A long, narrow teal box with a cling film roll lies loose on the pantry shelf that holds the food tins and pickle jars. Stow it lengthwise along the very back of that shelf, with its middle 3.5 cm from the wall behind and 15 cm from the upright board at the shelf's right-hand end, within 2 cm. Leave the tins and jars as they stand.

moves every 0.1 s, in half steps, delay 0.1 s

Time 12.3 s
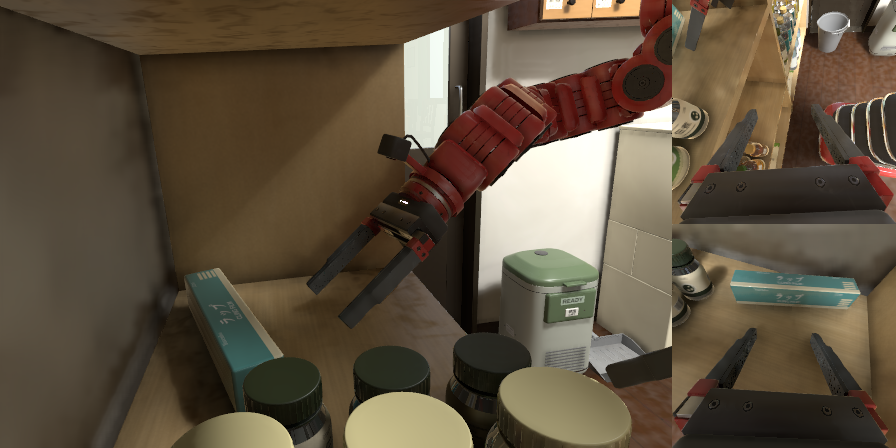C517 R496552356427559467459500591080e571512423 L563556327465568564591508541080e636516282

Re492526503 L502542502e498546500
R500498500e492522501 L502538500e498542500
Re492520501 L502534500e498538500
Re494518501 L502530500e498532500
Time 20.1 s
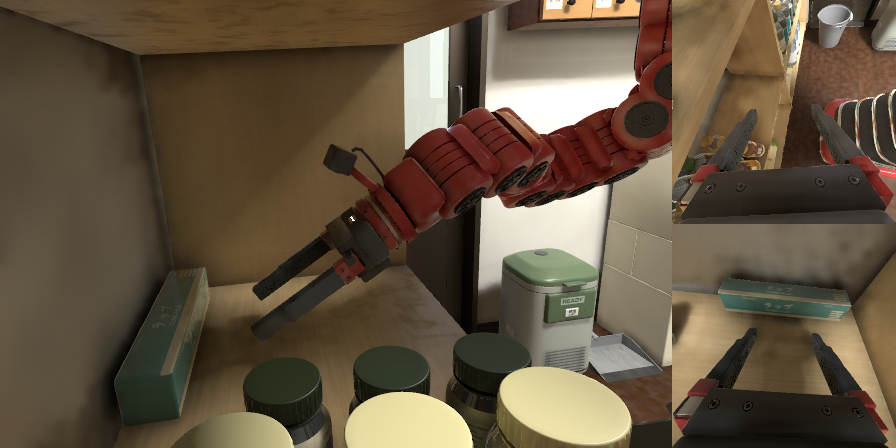C517 R480551353417554486483500599080e564527403 L563569327465568564591508541080e636531282

R575482513
R551486510501502492500
R528492505
hold
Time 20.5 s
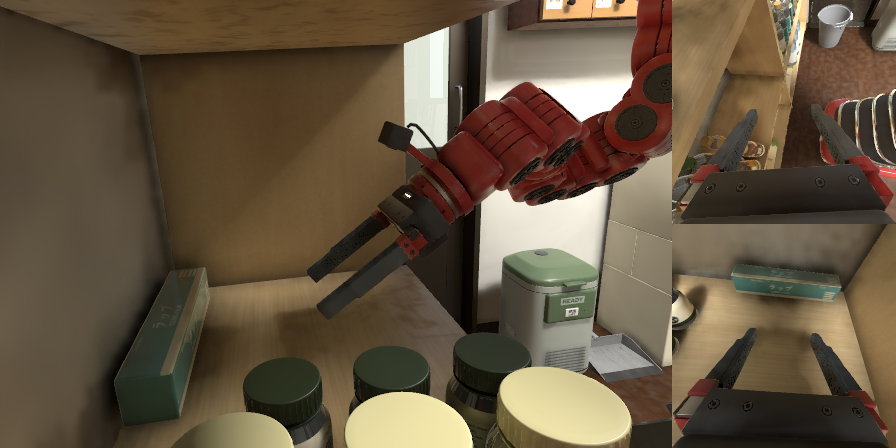C517 R495548356420558486483500599080e569526407 L563569327465568564591508541080e636531282

hold
hold
hold
hold
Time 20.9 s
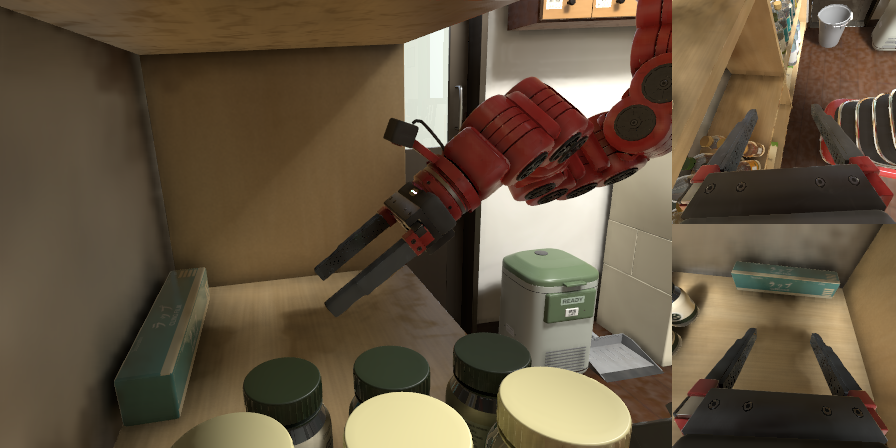C517 R496548356420559487484500599080e569526407 L563569327465568564591508541080e636531282

hold
hold
hold
hold
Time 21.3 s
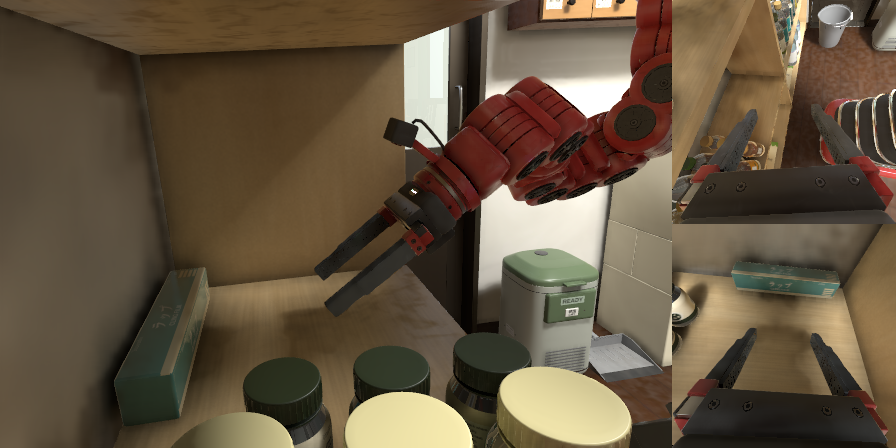C517 R496548356420559487484500599080e569526407 L563569327465568564591508541080e636531282

hold
hold
hold
hold
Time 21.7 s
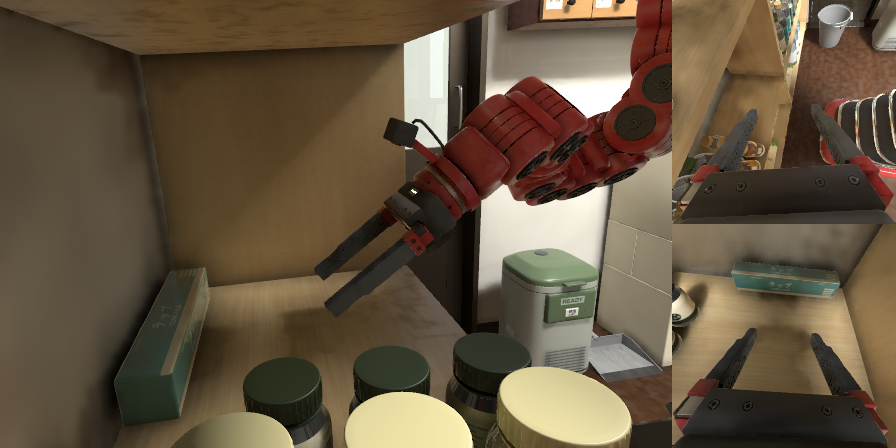C517 R496548356420559487484500599080e569526407 L563569327465568564591508541080e636531282

done
